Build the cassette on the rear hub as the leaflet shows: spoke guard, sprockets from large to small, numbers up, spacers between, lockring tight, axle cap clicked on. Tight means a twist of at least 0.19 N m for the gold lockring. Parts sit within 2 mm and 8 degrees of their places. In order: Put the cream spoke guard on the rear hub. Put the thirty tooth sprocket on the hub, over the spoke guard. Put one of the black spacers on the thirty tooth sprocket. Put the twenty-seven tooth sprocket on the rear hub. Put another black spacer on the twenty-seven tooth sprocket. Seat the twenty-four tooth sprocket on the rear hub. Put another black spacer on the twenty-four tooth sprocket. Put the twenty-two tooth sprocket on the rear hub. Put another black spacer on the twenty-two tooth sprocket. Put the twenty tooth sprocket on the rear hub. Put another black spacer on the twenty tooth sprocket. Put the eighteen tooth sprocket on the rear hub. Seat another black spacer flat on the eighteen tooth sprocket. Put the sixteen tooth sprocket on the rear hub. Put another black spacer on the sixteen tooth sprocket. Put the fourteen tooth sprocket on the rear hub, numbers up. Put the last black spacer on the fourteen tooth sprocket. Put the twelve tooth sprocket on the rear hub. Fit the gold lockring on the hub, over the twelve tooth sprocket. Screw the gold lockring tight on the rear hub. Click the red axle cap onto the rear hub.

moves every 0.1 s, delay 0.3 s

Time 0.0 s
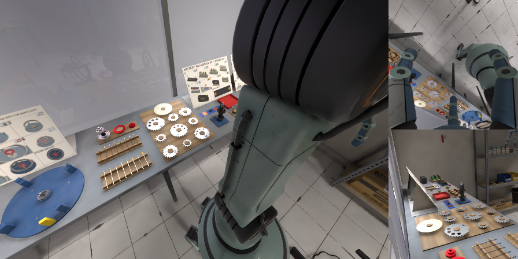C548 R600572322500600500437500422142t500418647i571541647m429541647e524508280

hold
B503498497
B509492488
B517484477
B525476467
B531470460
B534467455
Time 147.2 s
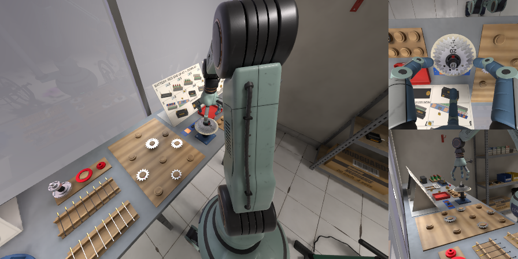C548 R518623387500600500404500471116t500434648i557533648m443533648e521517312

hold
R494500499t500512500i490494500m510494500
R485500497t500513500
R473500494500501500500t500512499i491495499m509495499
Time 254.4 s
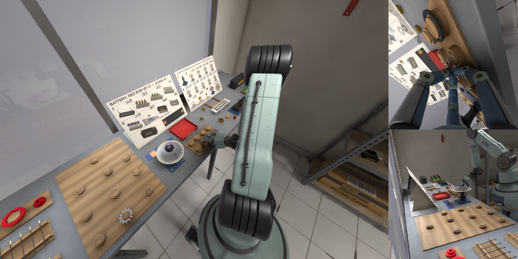C548 R520661375439556556462542417001t500492647i509505647m493503646e548539341

Ri481488486m518490487
Rt500514492
hold
hold
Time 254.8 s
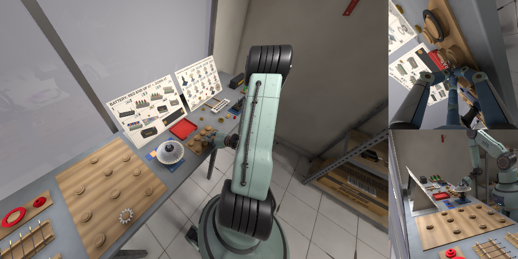C548 R520661375439556556462542417000t500494646i508505647m494503646e547539341

hold
R500499500
R500497499
R501496499
R501495499
R501495499
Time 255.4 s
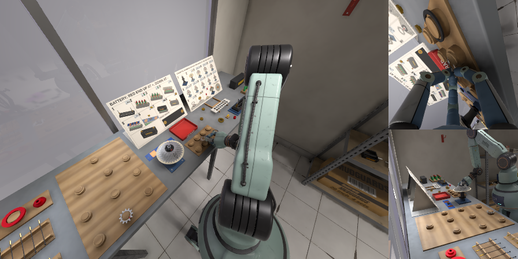C548 R520660375439556556462541417000t500494646i508505646m494503646e547539340

R501494499
R501492500
R500491500
R500490500
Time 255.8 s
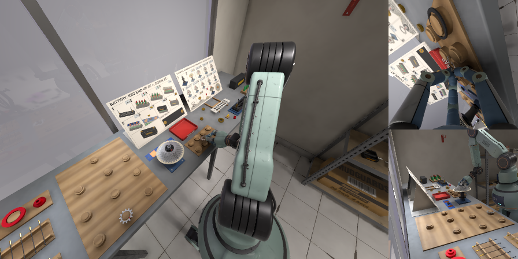C548 R520658375439556556462542417000t500494646i508505646m494503646e547537339

R500489500
R500489500
R499489500
R500488500
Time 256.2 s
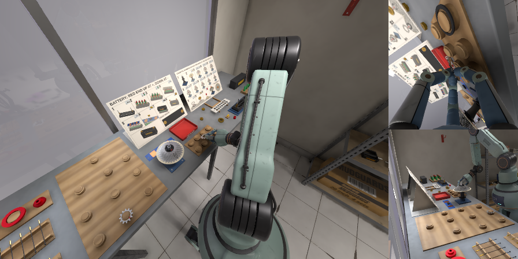C548 R520654375439556556462542417000t500494646i508505646m494503646e546534336

R500489500
R500491500
R500493500
R500495500
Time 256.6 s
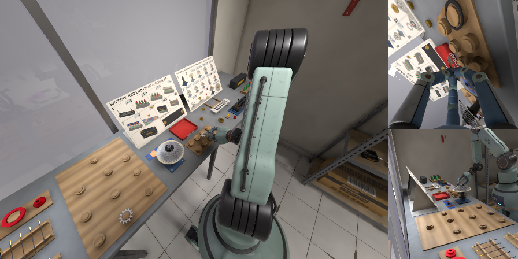C548 R520649375439556556462542417000t500494646i508505646m494503646e544528330

hold
R500499500
hold
hold
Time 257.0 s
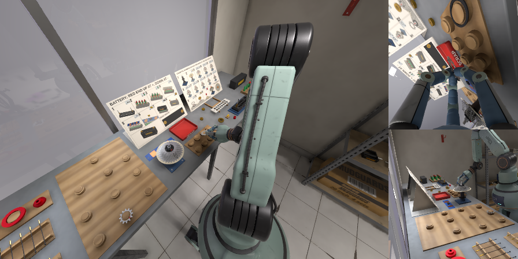C548 R520646375439556556462542417000t500494646i508505646m494503646e543527328

R496495498504493498500
R492489497508486496500
R487482495510483495500
R482477492511482494500
R477471490513480494500
R474467489514479495500
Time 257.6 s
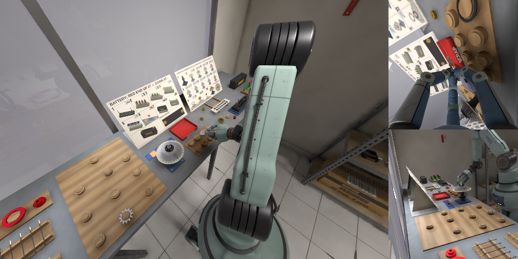C548 R518644374435555553472547416000t500494646i508505646m494503646e543525326

R473466489515478496500
R473467489516477496500
R472468488517476497500
R470470486518475498500
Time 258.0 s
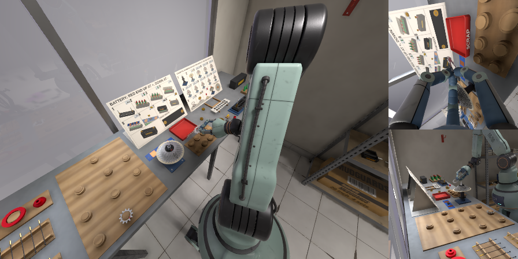C548 R509632370426552543501564423000t500494646i508505646m494503646e536518316

R468473483519474498500
R468477481520474499500
R467481480520473501500
R465485478521472502500
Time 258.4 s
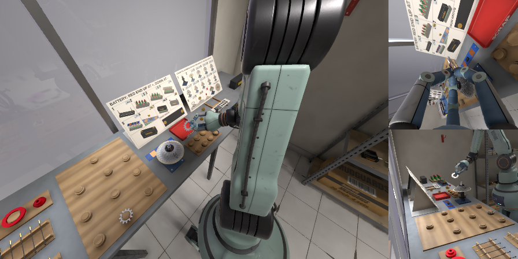C548 R496618364416548527529580447000t500494646i508505646m494503646e530513306

R465491477522473503500
R465494475522473504500
R465497474522472505500
R465499474522472507500
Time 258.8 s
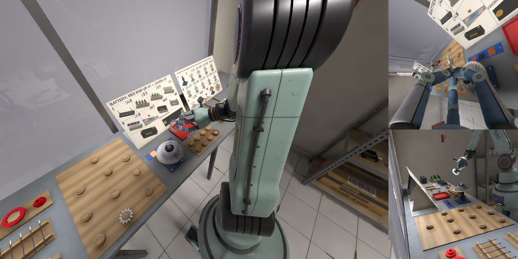C548 R481609354410543505543590489000t500494646i507505646m494503646e525512301

R464500474522472508500
R464501474522473509500
R463501473522472511500
R464501473521473512500
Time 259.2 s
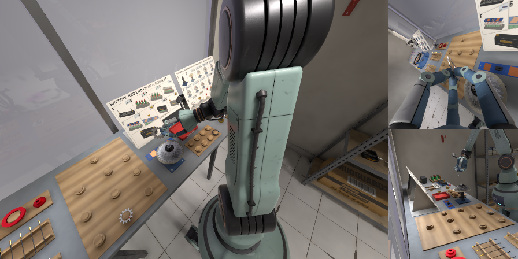C548 R465607342410539481531588536000t500494646i507505646m494503646e521513302

R464501473520473513500
R463501473519473514500
R464501474518474515500
R464502474517474516500
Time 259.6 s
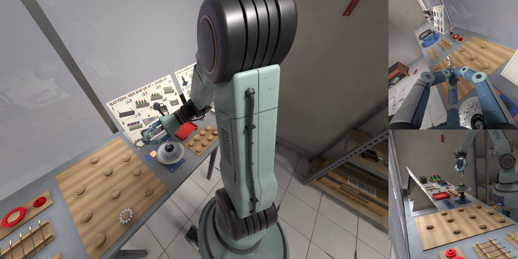C548 R450607330417537458497572569000t500494646i507505646m494503646e515515305

R463504473516475517500
R463506474515476517500
R463509474514476518500
R463512474513476518500
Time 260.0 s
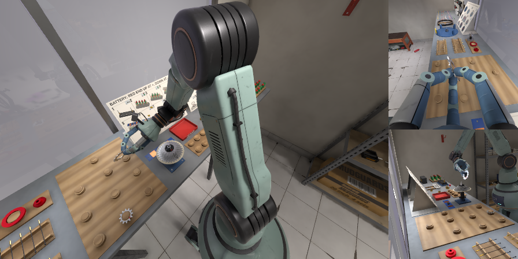C548 R434607317431535436453545576000t500494646i507505646m494503646e505519308

R465516475511478518500
R466520476510478518500
R467524478510479518500
R469526479508481517500
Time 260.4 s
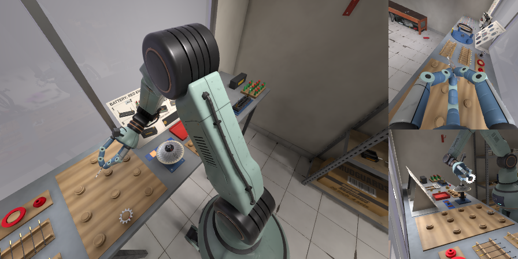C548 R419611305449535422420513558000t500494646i507505646m494503646e493526311

R471529481507482516500
R473533482506482516500
R474535483506483515500
R475534484505485514500
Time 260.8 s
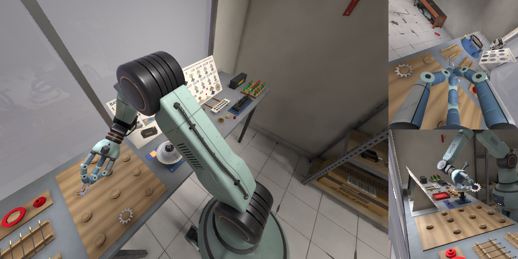C548 R405620295467536413406483529000t500494646i507505646m494503646e477537313

R477534485504486513500
R479535486503488511500
R484532490502494507500
R490530493
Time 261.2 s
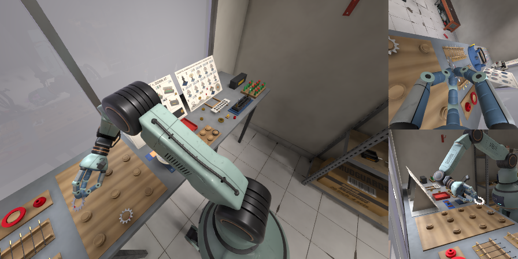C548 R394635287482537409408460501000t500494646i507505646m494503646e463554313

R496523497500500500500
R498516499
R500508500
hold
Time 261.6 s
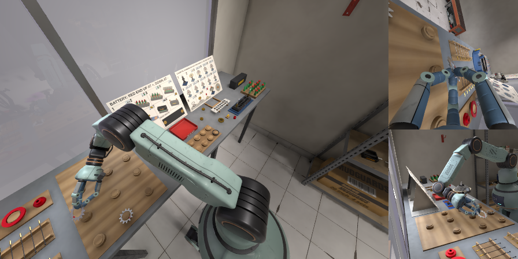C548 R387650282489539408414451489000t500494646i507505646m494503646e454568312

hold
hold
R500505500
R500510499
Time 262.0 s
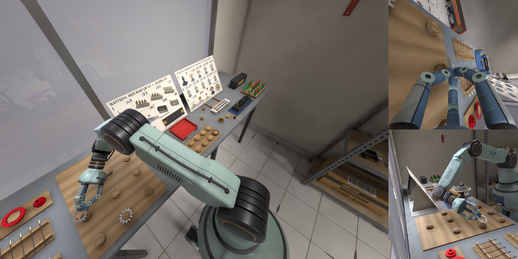C548 R387654282490538408413451489000t500494646i507505646m494503646e453572313

R500511499500501501500
R500510500
hold
R500502500
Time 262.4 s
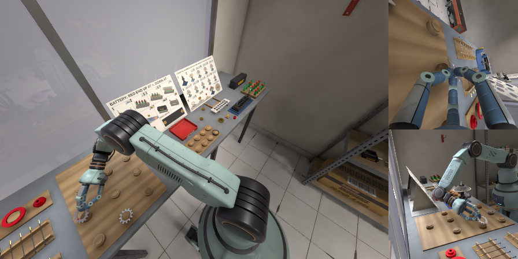C548 R387656282489539408413451490000t500494646i507505646m494503646e452573313

hold
hold
R500501500
R500502500
R500503500
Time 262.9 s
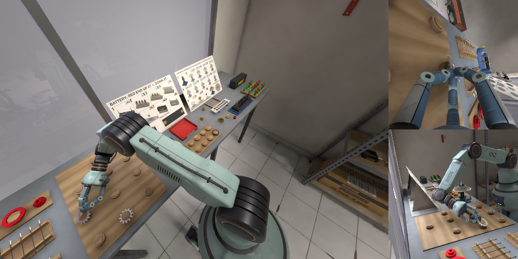C548 R387659282488538408414450490000t500494646i507505646m494503646e452575313

R500503500
R500502500
hold
hold
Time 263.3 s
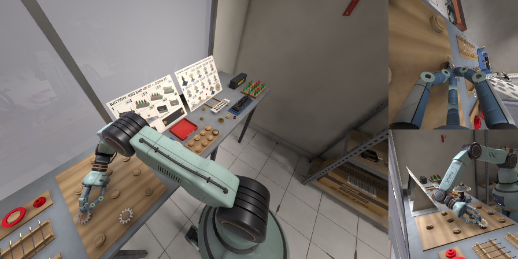C548 R387660282488539408414451490000t500494646i507505646m494503646e452575313

Rt500507496i490494494m509495494
Rt500499500i499500500m501500500
Rt500498500i502501500m498501500
Rt500496500i503502500m496502500
Rt500490500i509504499m491505500
Rt500490500i510505499m491506500
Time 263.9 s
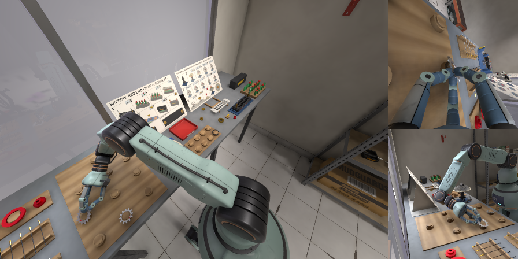C548 R387660282488538408414450490000t500493646i508505647m494503646e452576313

Rt500492500i506503500m493505501
hold
hold
hold
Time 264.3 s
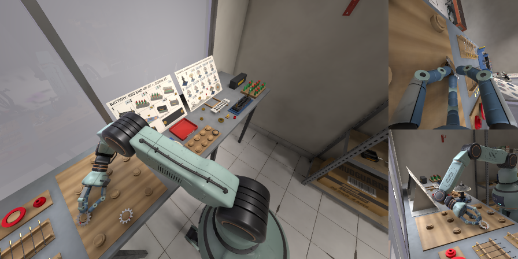C548 R387660282488539408414451490016t500484646i515509646m487507646e452576313

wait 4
R500500501
R501501504
R501501506
R501501507
R501501507
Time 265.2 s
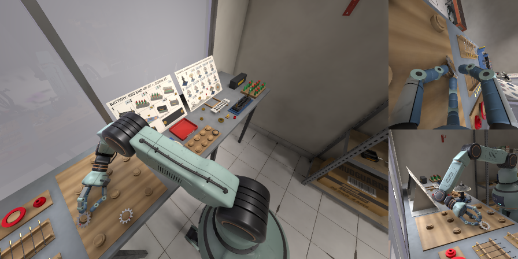C548 R387660282488539408414450490023t500480646i517510647m483509647e452576313

R501501507
R501500506
R501497507
R501492507
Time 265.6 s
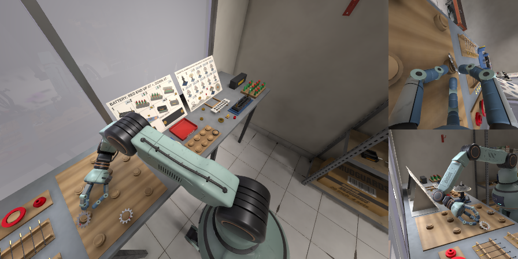C548 R388661286488538408414450490023t500480646i517510647m483509647e452577315

R501485507
R500486505
R500492502
hold
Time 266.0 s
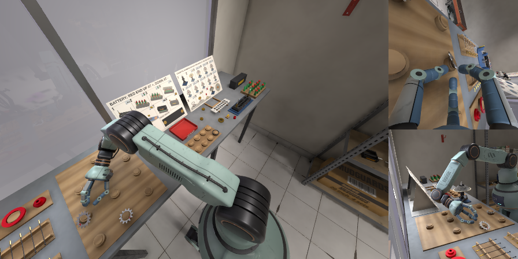C548 R388658288488539408414450490023t500480646i517510647m483509647e453577316

hold
hold
R499496496503503498500t500488500i510506500m489507500
R499492493507506495500t500485500i512507500m487508500
R500490492511509494500i511506500
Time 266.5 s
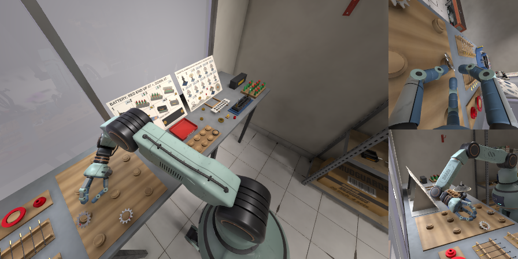C548 R388655289488539408414450490023t500480646i517510647m483509647e454574316

R500492492512511493500t500494500
R500493492513511492500
R499493492513511492500
R499494493513511493500
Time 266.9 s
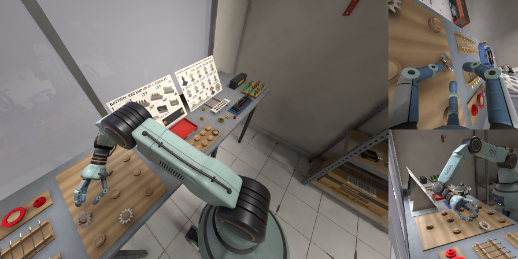C548 R388652287482550415410458494050t500466646i528516647m472516647e457561312

R500495493513510493500
R499496492513511492500
R499497491513511492500
R499497492513511492500
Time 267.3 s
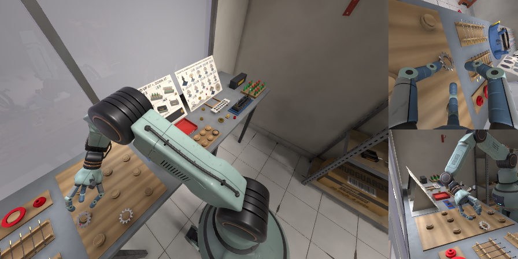C548 R387650284475567430405468503053t500466646i530517647m470517647e462547304

R499498492513511492500
R499499491513511493500
R499499491514511493500
R499500492513511492500
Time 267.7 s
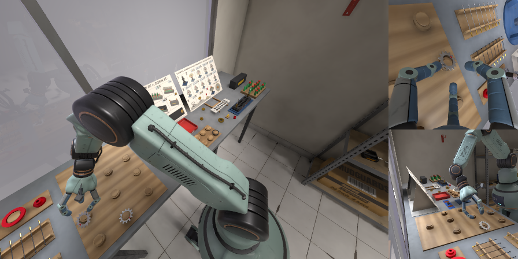C548 R387650281474580446403477513053t500466646i530517647m470517647e465541298

R498500492513511492500
R498500491513511492500
R498500491513511493500
R498501491513511493500
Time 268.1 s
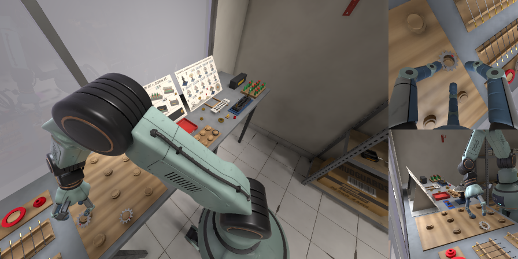C548 R386650278476591467404484525053t500466646i530517647m470517647e467536290

R498501491513512492500
R498502491513512492500
R498502491514512493500
R498504491514512493500
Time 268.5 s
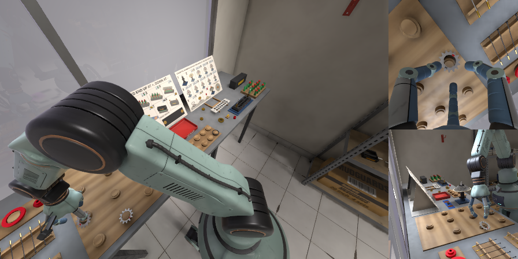C548 R386650275483598488408489537053t500466646i530517647m470517647e465536282

R498505492513511493500
R498508493510509494500
R499510494507506496500
R500508497
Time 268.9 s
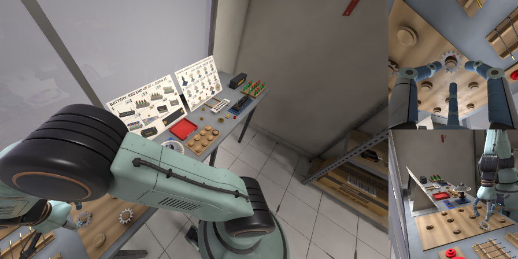C548 R385651271494599510415490551053t500466646i530517647m470517647e461540274

hold
hold
hold
R500503500
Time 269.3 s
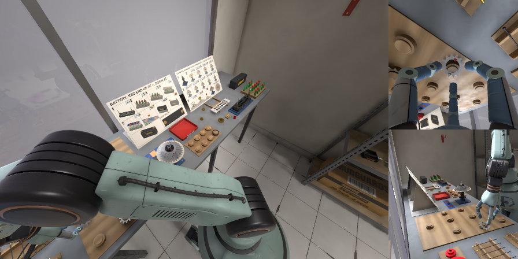C548 R385655269502598521419490558053t500466646i530517647m470517647e456546269

R500507499
R501508499
R501508499
R501508500
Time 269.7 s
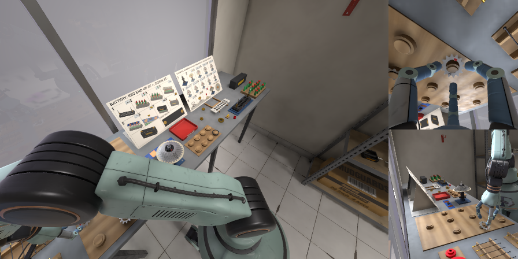C548 R385655269502598521419489558053t500466646i530517647m470517647e456546269

R500508500
R500508500
R500508500
hold
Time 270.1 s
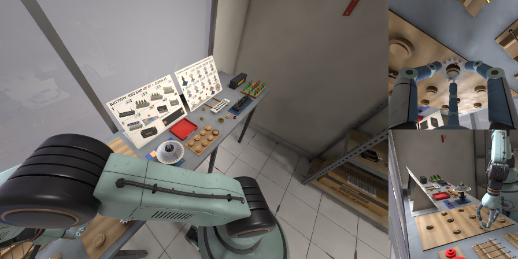C548 R385658269502598521419489558053t500466646i530517647m470517647e455548269

hold
hold
hold
hold
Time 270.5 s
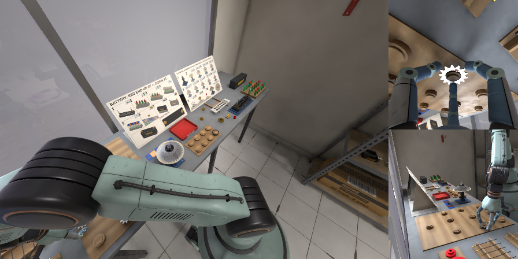C548 R385661269502598521419490558053t500466646i530517647m470517647e454549269

R500500502
R500500503
R500500503
R501500503
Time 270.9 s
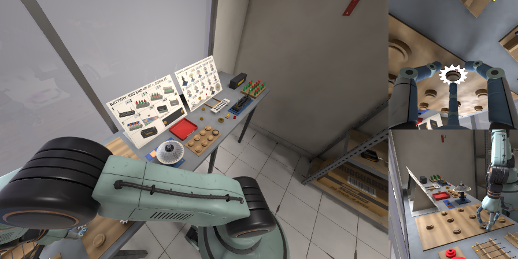C548 R385661269502598521419489558053t500466646i530517647m470517647e454549269

R501500503
R500500504
R500500504
R500500503
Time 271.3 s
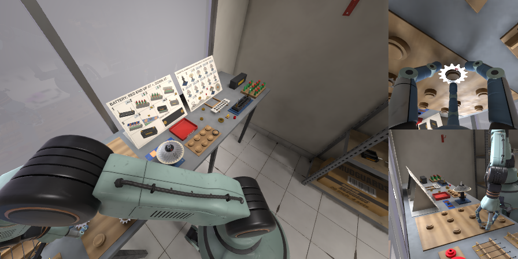C548 R386661271502598521419489558053t500466646i530517647m470517647e454549269

R501500503
R501500503
R500500504
R500500504
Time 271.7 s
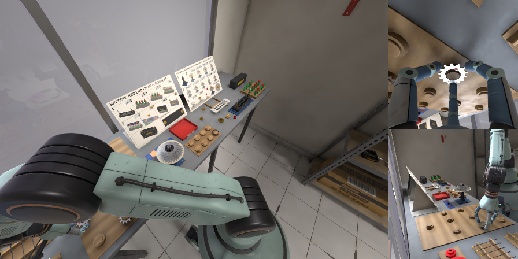C548 R386661272502598521419489558053t500466646i530517647m470517647e454549270

hold
hold
hold
R501496502494502500500t500491500i508504500m492504500
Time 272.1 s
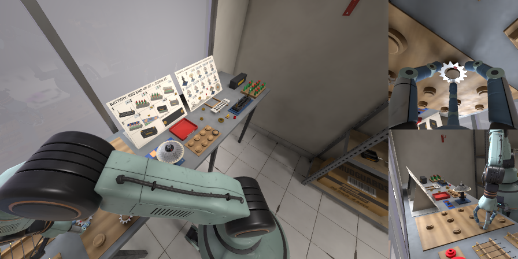C548 R386661273502598521419489558053t500466646i530517647m470517647e454549271

R501491505489504501500
R501489506487505502500t500493500
R501490506487505502500i503502500m497502500
R501494503492503501500
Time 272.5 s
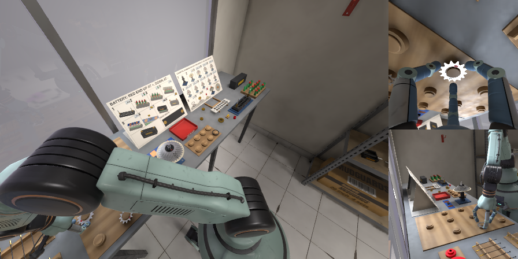C548 R386660274502599515420493560060t500461647i533519647m467519647e455548272

hold
hold
hold
R500507501499500500500
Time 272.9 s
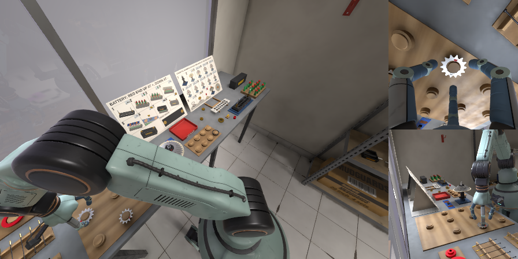C548 R386657275500600501424500565070t500457646i537521647m463521647e457544278

R499514501
R499516501
R500514500
R500508500
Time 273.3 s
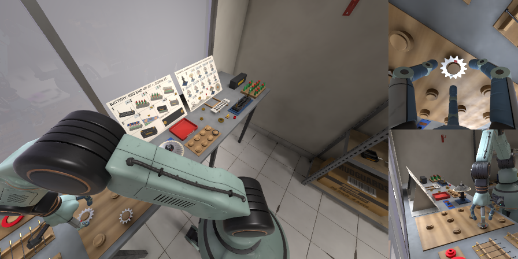C548 R386659275500600500424500565070t500457646i537521647m463521647e457545278

hold
R500500500
hold
Rt500505500i495498500m504498500
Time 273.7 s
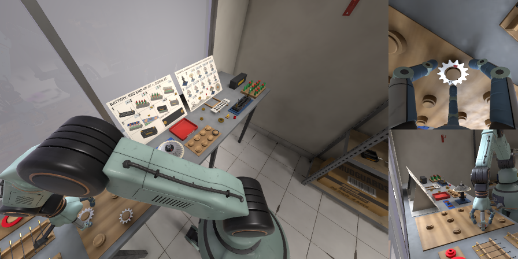C548 R386663276500600500424500565070t500457646i537521647m463521647e455548278

hold
Rt500505500m504497500
Rt500505500i495497500m504497500
Rt500505500i496497500m504497500
Rt500500501i499499500m501500500
Rt500502499i497498499m504498499
